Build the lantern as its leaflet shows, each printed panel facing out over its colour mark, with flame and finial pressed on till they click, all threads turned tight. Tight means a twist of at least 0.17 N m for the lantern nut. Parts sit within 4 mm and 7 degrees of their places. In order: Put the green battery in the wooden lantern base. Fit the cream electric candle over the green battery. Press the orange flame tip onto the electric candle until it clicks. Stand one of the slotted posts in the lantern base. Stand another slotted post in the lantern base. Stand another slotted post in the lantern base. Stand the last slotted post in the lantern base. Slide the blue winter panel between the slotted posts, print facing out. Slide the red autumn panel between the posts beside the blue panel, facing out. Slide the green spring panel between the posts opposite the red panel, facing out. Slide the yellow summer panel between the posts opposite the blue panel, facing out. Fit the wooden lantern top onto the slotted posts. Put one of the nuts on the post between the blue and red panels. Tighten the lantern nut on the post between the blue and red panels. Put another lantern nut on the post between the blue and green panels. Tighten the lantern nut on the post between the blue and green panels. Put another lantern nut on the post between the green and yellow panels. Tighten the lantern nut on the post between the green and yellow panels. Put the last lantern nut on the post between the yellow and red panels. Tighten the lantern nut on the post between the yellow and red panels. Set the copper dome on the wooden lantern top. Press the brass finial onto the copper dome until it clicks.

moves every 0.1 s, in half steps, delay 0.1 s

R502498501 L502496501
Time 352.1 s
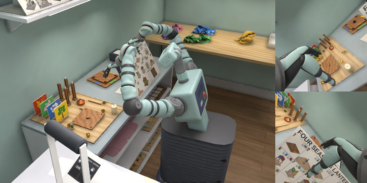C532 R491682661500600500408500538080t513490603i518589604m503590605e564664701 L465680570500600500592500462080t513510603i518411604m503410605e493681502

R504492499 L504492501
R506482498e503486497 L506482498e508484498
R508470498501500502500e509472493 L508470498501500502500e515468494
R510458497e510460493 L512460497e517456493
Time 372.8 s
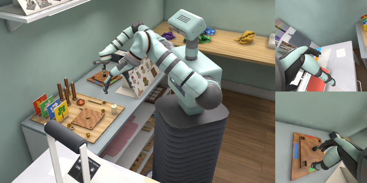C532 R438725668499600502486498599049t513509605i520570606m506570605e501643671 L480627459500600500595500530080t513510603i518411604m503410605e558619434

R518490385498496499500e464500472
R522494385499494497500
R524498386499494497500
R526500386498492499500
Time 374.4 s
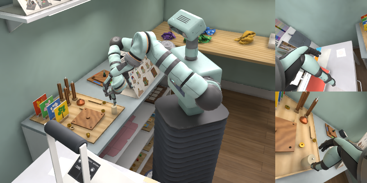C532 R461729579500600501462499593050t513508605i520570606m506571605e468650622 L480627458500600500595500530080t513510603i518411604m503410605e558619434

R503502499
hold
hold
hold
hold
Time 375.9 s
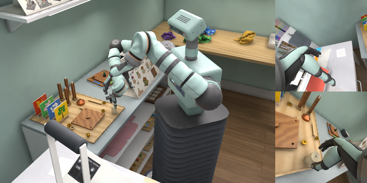C532 R461734579500600500461500592050t513508605i520570606m506571605e467654621 L480627459500600500595500530080t513510603i518411604m503410605e558619434

R501524503
R504516502t500503500i500498500m500497500
Rt500509500i500492500m500492500
Rt500512500i500489500m500488500
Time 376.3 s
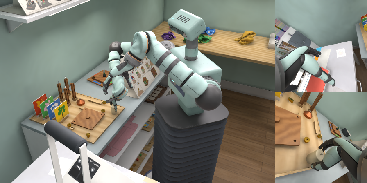C532 R462740579500600500461500592047t513509605i520569606m506569605e467657619 L480627459500600500595500530080t513510603i518411604m503410605e558619434

Rt500511500i500488500m500488500
Rt500509500i500493500m500495500
Rt500502499i500497499m500499499
Rt501509498i499496499m500497499
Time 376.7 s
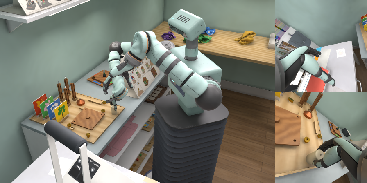C532 R462740579500600500461500592030t513517605i521560606m506560606e467657619 L480627459500600500595500530080t513510603i518411604m503410605e558619434

Rt501515496i499493498m499494498
Rt502517496i499492498m499493498
R502494501t502517496i499490498m499491498
R502490501m500491497
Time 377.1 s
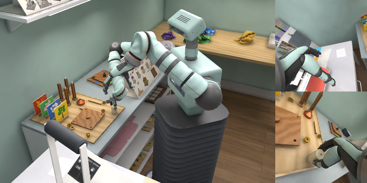C532 R461740579500600500461500592029t513518604i521559606m505560605e467657619 L480627459500600500595500530080t513510603i518411604m503410605e558619434

R501482503
R501478503t501517496
R502484501
hold
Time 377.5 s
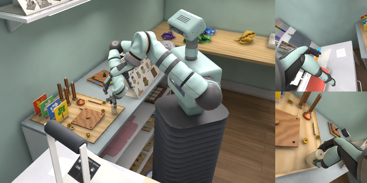C532 R461737579500600500461500592028t513518604i521559606m505559605e467655620 L480627459500600500595500530080t513510603i518411604m503410605e558619434

hold
hold
R494492532500522500500
R489486563500546500500
R485484575499558502500
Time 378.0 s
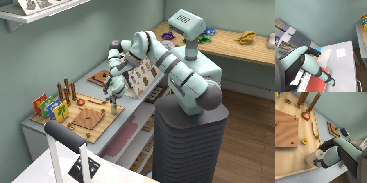C532 R461736582500600500467500595028t513518604i521559606m505560605e468655622 L480627458500600500595500530080t513510603i518411604m503410605e558619434

R485484577500562500500
R486486573500564500500
R487486567502564501500
R487486562502564501500
